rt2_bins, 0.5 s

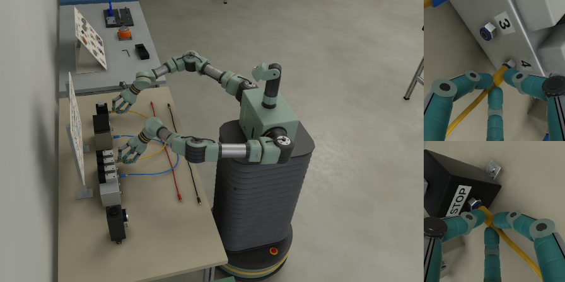R 688 -476 56, 65 0 -76, -76 0 -65, 11, tips 0 -20 147, 10 2 144, -9 2 144. L 697 -85 57, 65 -2 -76, 76 -2 65, 12, tips 0 20 146, 9 -5 144, -10 -4 144. Base. Camera 725 1286 1400, -24 -70 -67, -96 27 6

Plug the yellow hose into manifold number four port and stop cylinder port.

0 143 130 136 128 128 128 255 128 128 128 128 128 128 128 127 128 127 128 129 128 128 128 254 128 128 128 128 128 128 128 128 128 128 128 128
